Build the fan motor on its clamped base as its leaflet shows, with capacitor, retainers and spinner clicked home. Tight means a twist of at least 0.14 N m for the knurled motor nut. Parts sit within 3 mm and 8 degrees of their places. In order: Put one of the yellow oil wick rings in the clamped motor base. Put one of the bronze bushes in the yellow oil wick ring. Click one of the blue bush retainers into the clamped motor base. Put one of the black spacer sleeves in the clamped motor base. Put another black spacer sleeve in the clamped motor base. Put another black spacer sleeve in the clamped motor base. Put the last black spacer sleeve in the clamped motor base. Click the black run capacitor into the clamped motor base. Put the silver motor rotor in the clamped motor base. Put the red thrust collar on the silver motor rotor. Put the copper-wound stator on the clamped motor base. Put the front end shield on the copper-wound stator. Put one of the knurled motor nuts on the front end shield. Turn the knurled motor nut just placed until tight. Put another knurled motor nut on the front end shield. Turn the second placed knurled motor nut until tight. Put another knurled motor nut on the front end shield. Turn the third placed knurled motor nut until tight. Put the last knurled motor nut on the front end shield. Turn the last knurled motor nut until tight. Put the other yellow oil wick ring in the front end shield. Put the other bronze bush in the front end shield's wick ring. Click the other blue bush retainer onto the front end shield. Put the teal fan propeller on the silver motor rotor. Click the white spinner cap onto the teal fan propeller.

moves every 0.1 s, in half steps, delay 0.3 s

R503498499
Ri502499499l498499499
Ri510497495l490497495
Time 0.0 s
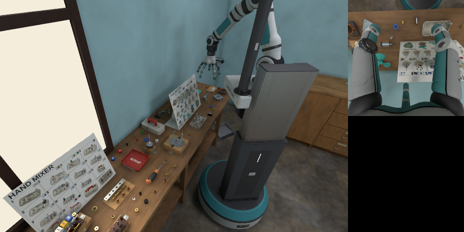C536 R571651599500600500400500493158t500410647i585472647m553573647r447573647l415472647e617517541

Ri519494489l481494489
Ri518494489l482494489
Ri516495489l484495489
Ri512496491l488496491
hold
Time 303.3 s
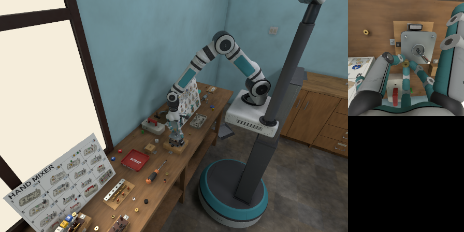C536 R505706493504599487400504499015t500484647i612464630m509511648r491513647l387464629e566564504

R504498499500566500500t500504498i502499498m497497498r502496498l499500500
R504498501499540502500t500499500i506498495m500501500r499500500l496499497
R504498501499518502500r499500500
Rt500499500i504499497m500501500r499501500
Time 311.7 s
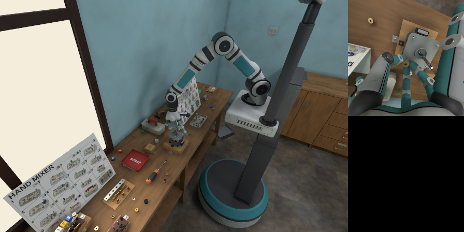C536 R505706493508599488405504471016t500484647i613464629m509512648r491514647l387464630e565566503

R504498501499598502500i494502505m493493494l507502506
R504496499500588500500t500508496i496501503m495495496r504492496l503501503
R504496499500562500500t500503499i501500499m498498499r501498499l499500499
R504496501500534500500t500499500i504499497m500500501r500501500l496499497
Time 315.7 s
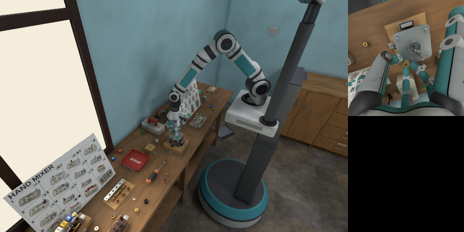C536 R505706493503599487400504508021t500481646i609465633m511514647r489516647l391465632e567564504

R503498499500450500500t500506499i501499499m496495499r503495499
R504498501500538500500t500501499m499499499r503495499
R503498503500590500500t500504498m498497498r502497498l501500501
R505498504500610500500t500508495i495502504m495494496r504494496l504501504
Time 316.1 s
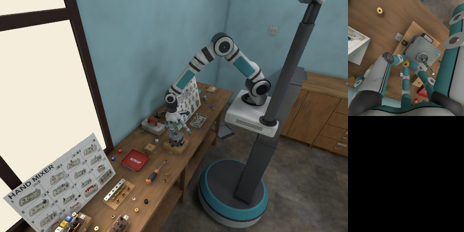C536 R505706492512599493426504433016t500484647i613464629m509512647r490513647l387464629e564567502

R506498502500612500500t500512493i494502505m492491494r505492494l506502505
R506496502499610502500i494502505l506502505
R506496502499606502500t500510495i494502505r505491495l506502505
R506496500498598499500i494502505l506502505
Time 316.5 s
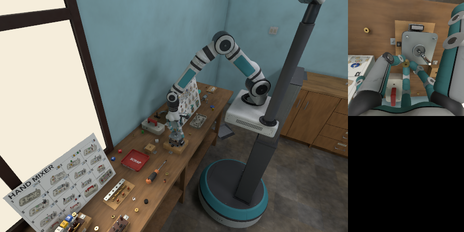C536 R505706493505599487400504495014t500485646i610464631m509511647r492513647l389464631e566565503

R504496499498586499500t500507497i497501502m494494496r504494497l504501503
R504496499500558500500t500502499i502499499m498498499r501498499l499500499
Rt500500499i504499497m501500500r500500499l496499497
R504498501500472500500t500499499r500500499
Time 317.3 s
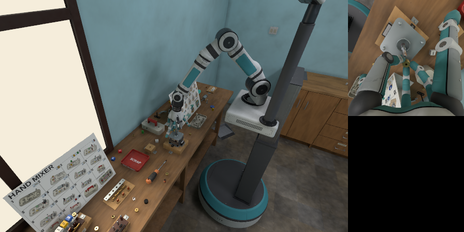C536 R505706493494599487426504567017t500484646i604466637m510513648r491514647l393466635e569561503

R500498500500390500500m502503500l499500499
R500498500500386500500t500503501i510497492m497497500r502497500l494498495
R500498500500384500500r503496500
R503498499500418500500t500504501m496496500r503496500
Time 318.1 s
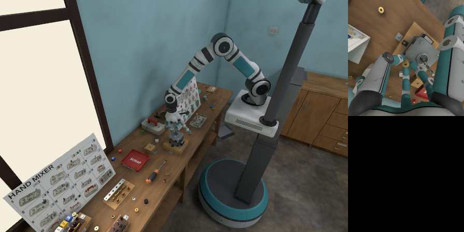C536 R505706492512599493425504434016t500484647i610464632m509512647r490513647l388464630e564567502

R506498502499612502500t500512494i497501503m492492493r505492495l505501504
R506498500499608502500t500512493i494502505m492491493r506491494l507502506
R506498500500600500500i492503506
R506496500500594500500t500509495m493492494r506492495l505502504
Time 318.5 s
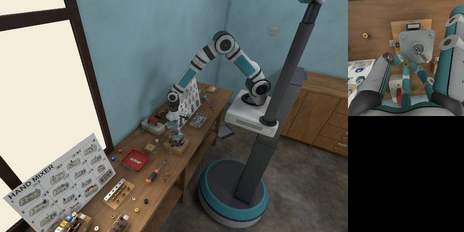C536 R505706493503599487400504507014t500485647i611464631m509511647r491512647l388464630e566565504

R504496499500572500500t500504498i501500500m497496497r503496498l501500500
R504496499500540500500t500500501i506498496m499500500r499500500l497499498
R504496501500490500500t500499500m500501500r499500500
R502498501500442500500r499500500
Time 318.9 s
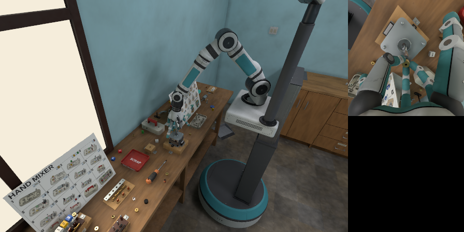C536 R505706493493599488432504573014t500486646i603467637m509512647r491512647l395466636e569562503

R500498500500416500500t500499499m500500499r499500499
R499498502500404500500t500498500m501501500r499502500
R499498502500396500500t500495500i502499498m503504499r498504499l499500499
R500498500500390500500i504499497r498504499l498499498
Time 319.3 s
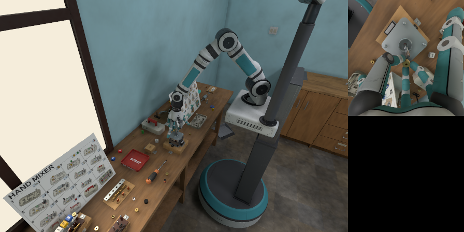C536 R505706493495599487419504559017t500484647i608465634m510513648r489513647l391465633e569562503

R501498498500386500500t500502500i505498495m498497499r502499500l496498496
R501498498500386500500t500505500m497496500r503497500
R501498498500396500500t500505500
R502498501500466500500t500504500m497496500r503496500l499500499
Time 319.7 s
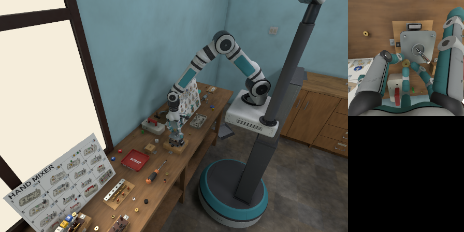C536 R505706493506599488402504481025t500480647i609465633m512516647r488517646l390464632e566565504

R503498503500550500500t500500499m497496500r503496500
R503498503500596500500t500500499m499499500r501498500
R504498501500612500500t500506497i499500501m496497497r501497498l501500501
R506498502500614500500t500511495i495502504m494494494r502494496l505502505
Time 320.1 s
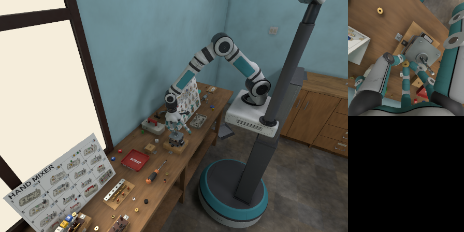C536 R505706493511599492420504440016t500484648i612463629m509512647r491513647l388463629e564567502

R508498503499610502500t500513494i494502505m493492494r504491494l506502505
R506498502499604502500i494502505r504490494l506502505
R506496502500596500500i494502505l506502505
R506496502500580500500t500506497i497501502m496495497r502494497l502501502
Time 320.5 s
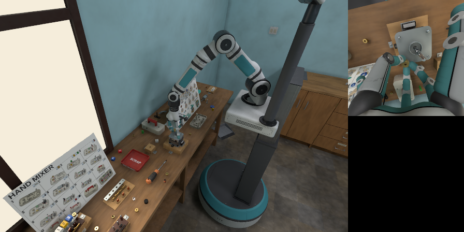C536 R505706493501599486402504520014t500485646i610464632m508511647r492514647l390464632e567564504

R506498500500554500500t500501499i502499498m499499499r500499499l498499499
R504496499500528500500t500499500i504499497m500501500r499500500l497499497
Rr499500500
R504498501t500499500r499500500l497499498
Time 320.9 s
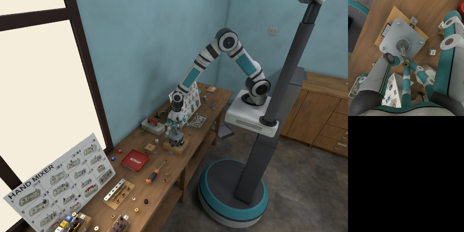C536 R505706493492599489436504576014t500486647i604466636m509511647r493514646l395466636e569562503

Rm500501499
Rt500496499m502503499r497503499
Rt500494500i502499498m504506499r496504500l497499497
Rt500495500i503499497r496503500l497499497
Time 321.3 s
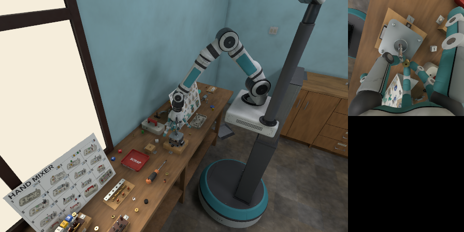C536 R505706493492599489442504581017t500484647i608465633m510513647r492516647l394465635e570561503

Ri504499497m502503500r497501500l496499497
R502498501499490502500t500501500m500499501r499498500
R502498501500456500500i502499499
R502498501500424500500l499500499
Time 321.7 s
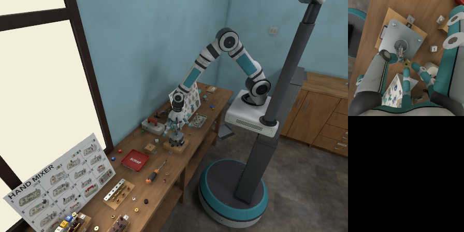C536 R505706493492599489441504581028t500478647i610464631m513518646r488519646l390464632e570561503

R499498502500408500500
R499498502500400500500i501500499
R500498500500394500500
R500498500500388500500
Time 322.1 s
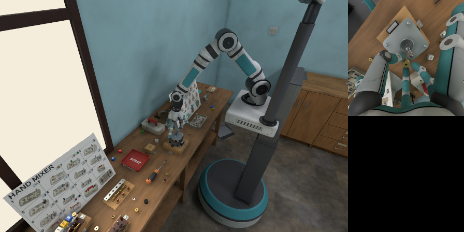C536 R505706493496599487414504551025t500480647i612464630m513517647r488517646l388464630e569562504

R500498500500386500500t500503500m497497500r502498500
R501498498500386500500t500505500m496496500r503496500
R503498499500426500500t500505500m496495499
R504498501500510500500t500505500m496495499r503496500
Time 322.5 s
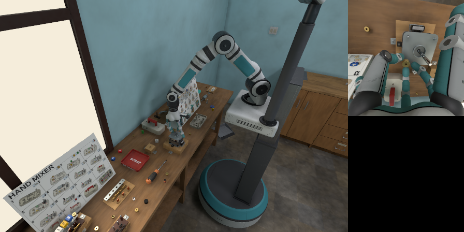C536 R505706493508599489405504470025t500480647i611464631m512516647r488517646l387464629e566565503

R504496501500578500500t500501500m497495500r503496500
R503496503500606500500t500502499m499499499r501498499
R504498501500612500500t500506496i500500499m496496496r503495496l503501502
R506498502500612500500t500511494i497501502m492494494r504493495l506502505
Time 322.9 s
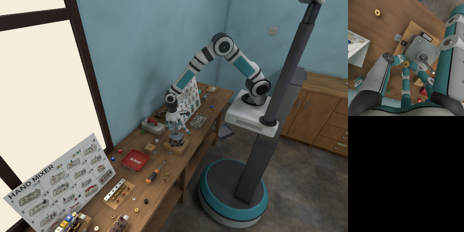C536 R505706493510599491415504448015t500484647i611464631m509512647r490514647l387464629e564567502

R506498502499608502500t500512494i494502505m491493494r505491495l506502505
R504498501499600502500t500511494i495502504l506502505
R504496501500592500500t500508495m492494495r504492495l505501504
R504496501500568500500t500503498i502499499m497498498r501497498l501500500
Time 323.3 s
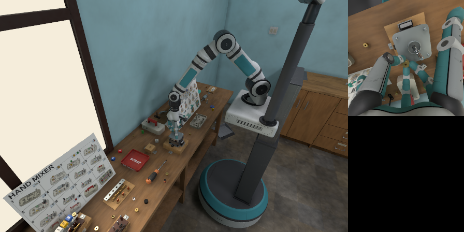C536 R505706493500599486405504530014t500486646i607466635m510511647r492513647l391465632e567564504

R504498501500538500500t500499500i505498496m500501500r499500500l497499497
R506496502500518500500
Rt500499500m500501500r498500500
Ri501500500m500501500r498501500l498500499
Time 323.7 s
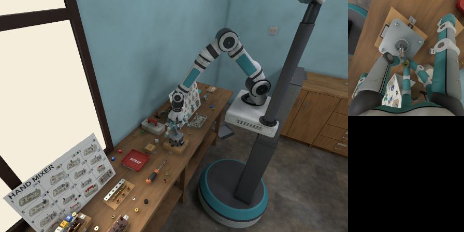C536 R505706493492599489438504578015t500485646i602467639m511510647r492514646l396466636e570561503

Rt500498500i501500500m501502500r498502500
Rt500494500i502499499m503506499r497504500l499500499
Rt500495500i504498496m502505499r497503500l498499498
Ri505498495m501504500l497499497
Rr499500500l498499499
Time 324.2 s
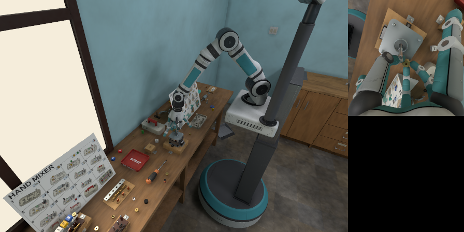C536 R505706493491599489442504581019t500483647i606466636m512513647r490515647l391465632e570561503

Ri506498494m499500500l497499498
R502498501500498500500i507498494
R502498501502472501500
R500498500504434499500i504499496
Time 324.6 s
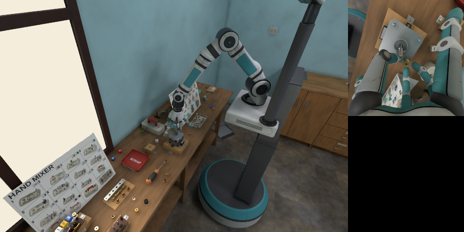C536 R505706493491599489442504581028t500478647i607465634m513518647r487518647l388464630e570561503

R500498500505414498500
R500498500503408499500i502499498
R502498501501408498500
R502498501501410498500
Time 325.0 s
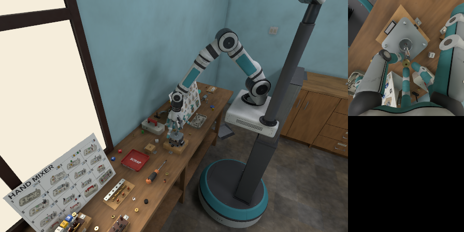C536 R505706493496599489418503558027t500478647i611464631m513517647r487518647l387464629e569562503

R500498500498410499500i501500499
R500498500494410498500t500501500r500499500
R501496503494436498500t500504500m497497500r502496500
R502498501498474499500t500505500m497496500r503496500
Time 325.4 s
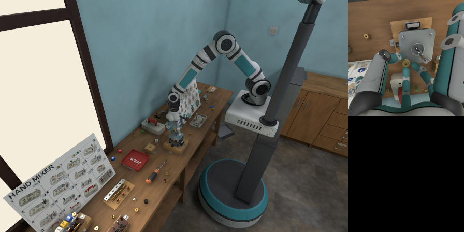C536 R505706493505599490400504491027t500478647i613463629m513517647r487518647l387464629e567564503

Rt500505500m497496500r503496500
Rt500505500m497496500r503496500
Rt500505500m497496500r503496500
Rt500500499m497496500r500499500
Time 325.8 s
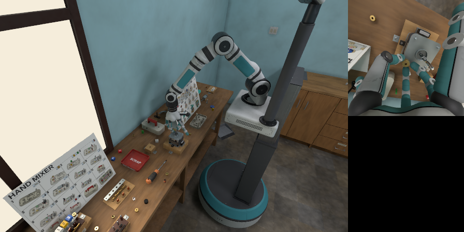C536 R505706493510599490411504454020t500482647i613464629m511515647r489515647l387464629e565566503

Rt500503498m499498499r502497498
Rt500518489i497501503m491488491r510486490l504501503
Rt500528481i494502505m486481483r516479483l506502505
Ri494502505l506502505
Ri494502505m487482485r515480484l506502505
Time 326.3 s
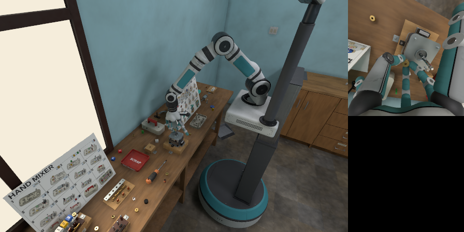C536 R505706493510599490411504455015t500484647i613464629m508512648r490513647l387464629e565566503

Rt500525482i494502505l506502505
R503496503500516500500i494502505l506502504
R503496503500540500500i494502504l506502504
R503496503500552500500t500526482i496501503m485482484l507502504
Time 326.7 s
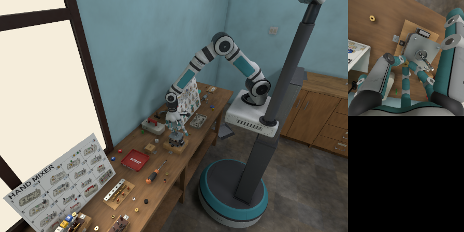C536 R505706493510599490411504455012t500486646i606466635m508510646r491512647l393466634e565566503

R503496503500554500500t500525483i497501502r513480485l507502504
R503496503499554502500i497501502m482483484r511479485l507502504
R503496503499554502500i499500500l506502503
R505496504500554500500i499500500m481484484l505502503
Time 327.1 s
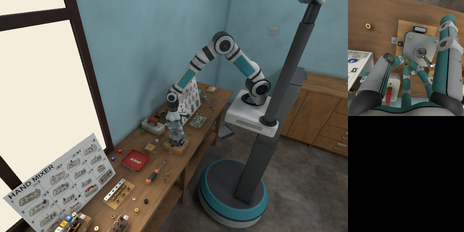C536 R505706493507599488402504478012t500487646i600468640m510510646r493513646l401468640e566565503

R505496504500554500500t500527481i498500501m479482481r511477483l504501502
R505496504500554500500t501529477i496501502m477479478r512474480
R505496504500552500500t501532474m475477475r514472477
R506496502500536500500t501532474m474477474
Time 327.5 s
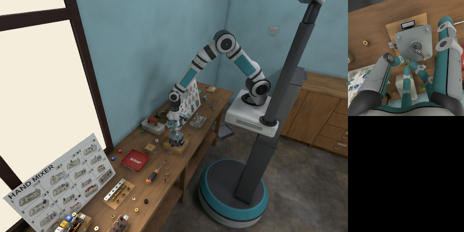C536 R505706493501599486402504520012t500487646i597468641m511510647r494513646l409470644e567564504

R506496502500516500500t501532474i497501501m473478474
Rt501532474i497501501r512471478
R503496503t501532474i497501501m472479473r512471477
Rt501529477i498501501m475477475r514475480
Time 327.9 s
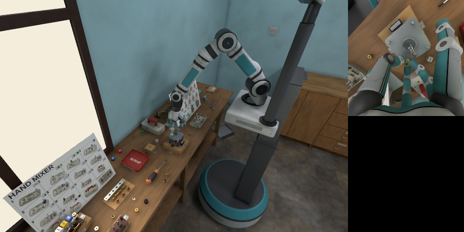C536 R505706493496599487415504553012t500488646i593469643m512509646r495513646l411471645e569562504

Rt501514491i500501500m488489491r505487492
Rt500500499i501500499m500500501r500500501
Rt500499500m500501500r499500500
Rr499501500
Rt500500499i501499500m499501499
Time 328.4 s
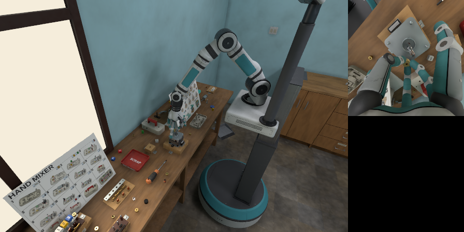C536 R505706493496599487417504555012t500487646i590471645m513509647r496513646l411471645e569562504

Rt500499499m499501499r499501499
Rt500495500i504498498m501505499r496504500l496499498
Rt500494500i512496493m500507499r494503500l488496493
Ri516495490m498507499l487496492
R504498501499498502500t500498500i515496490m498504500r496501500l487496492
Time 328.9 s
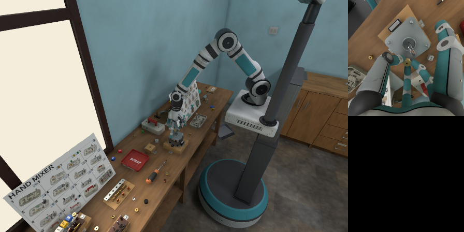C536 R505706493496599487416504555017t500484646i592470644m515511647r495515646l411471645e569562504

R503498499500472500500t500500501i510497492m499501501l490497493
R501498498503436499500l492497494
R499498497504414501500i503499497m499499500l493498494
R499496497502410501500
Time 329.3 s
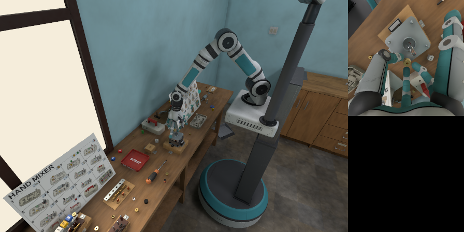C536 R505706494496599487416504554027t500479646i607465635m513518646r489517646l398467637e569562504

R499496497499410497500i503499497l497499497
R499498497496412499500t500501500i502499498r499500501
R501498498498438499500t500505500m497497500r501497501
R502498501500474500500t500506500m497496500r502496500
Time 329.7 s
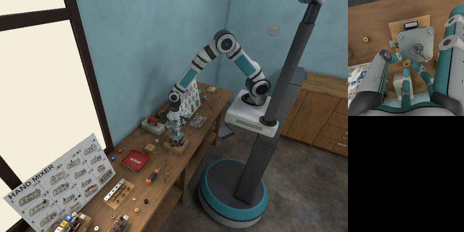C536 R505706493503599489400503499027t500479647i611464631m513517647r488518646l389464630e567564503

Rt500506500m497496500r503495500
Rt500506500m497496500r504495500
Rt500501500m497496500r503496500
Rt500500499m498497500r501499499
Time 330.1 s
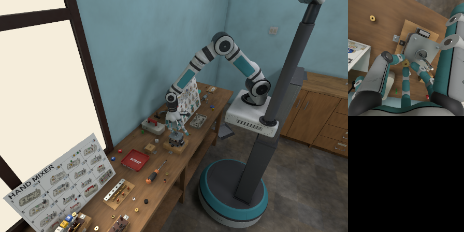C536 R505706493510599490411504454021t500483647i611463630m511515647r488516647l388464629e565566503

Rt500512493m495492495r506492494l501500502
Rt500526483i498501502m488483486r513483486l503501503
Rt500533475i494502505m484478479r517477480l506502505
Rt500531476i492503507l506502505
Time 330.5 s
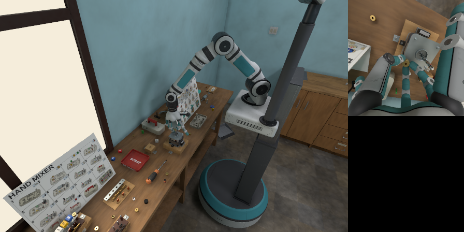C536 R505706493509599490411504454015t500484647i612463630m509512648r490513647l388464629e565566503

Rt500530477m484479481r516478481l506502505
R502496501500502500500i494502505l506502505
R502496501500518500500l506502504
R502496501500538500500l506502504
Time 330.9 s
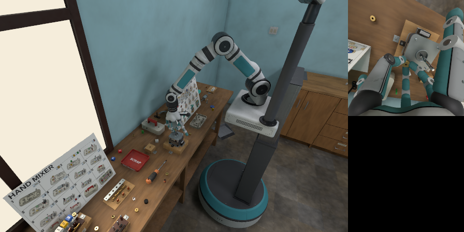C536 R505706493510599490411504454011t500487646i606465636m509511646r491511646l393465634e565566503

R501496503500550500500i498501501m483479481r516478482l506502504
R501496503499554502500t500532474m480478478r516476479l507502504
R504496501499556502500t500534472i499500501m477478476r514473478l507502504
R504496501500554500500i496501502m475479476l506502503
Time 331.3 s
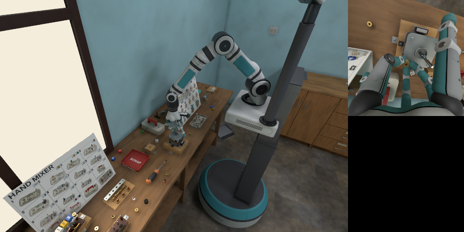C536 R505706493508599489404504473012t500487646i601467639m511510646r493513646l400468639e565566503

R502496501500554500500r512472479l505502503
R504496501499556502500t501533473i497501502m474479476r511472479
R503496503499556502500t501533473i496501502m473479475
R503496503499554502500
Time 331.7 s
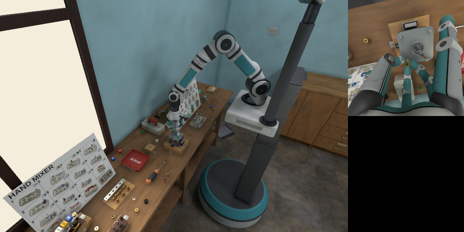C536 R505706493503599487401504514012t500488646i597468641m513509646r495513645l408470644e567564504

R504496501499538502500t501532473i498501501m471480474r510471479l501500500
R501496503500516500500t502532473i498501501r509471479
R501496503t502532473i498501501m470480474
Rt502532474m469481474r508470479
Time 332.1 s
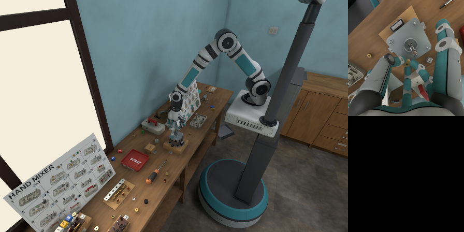C536 R505706493496599487414504551012t500488646i593470644m514509646r497514645l410471645e568562504

Rt502530477m472479475r511473480
Rt501515491m486491491r505488493
Rt500500499i501500500m500500501r500500501
Rt500499500m500501500r499500500
Rr499500499
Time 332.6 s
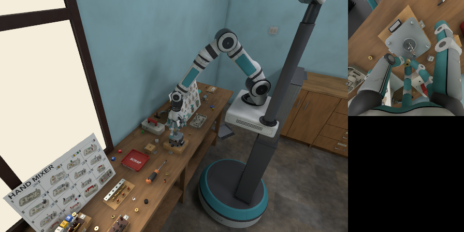C536 R505706493496599487416504554012t500488646i591470645m514509646r497514645l411471645e569562504

Rt500500499m499501499r499500499
Rt500500499m500502499r498502500
Rt500495499i504499498m501505499r495504500l496499498
Rt500494500i510497494m500507500r494503501l487496493
Rt500494500i510496493m498506500r494501501l487496492
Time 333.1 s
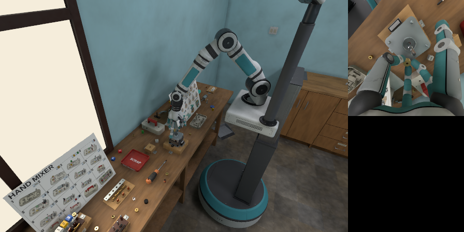C536 R505706494496599487416504555018t500485646i592470644m516510647r496515645l411471645e569562504

Rt500497500i514495489m497503500r496500501l487496492
R503498499500472500500i511496491m497501500l488496491
R501498498502434501500i509497492r498500500l490497493
R501498498502414501500l494498494
